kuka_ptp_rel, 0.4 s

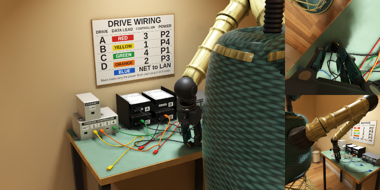R joints 123 25 42 137 -95 -62 -12, 487 -121 32, 10 -24 -97, 91 40 -1, 36. Torso joints 596. Base. Camera -494 692 619, 82 -49 -30, -52 -85 -3

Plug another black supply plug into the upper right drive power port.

PTP_REL {A1 -0.53, A2 -0.17, A3 -0.17, A4 -0.15, A5 -0.58, A6 0.08, A7 0.36}
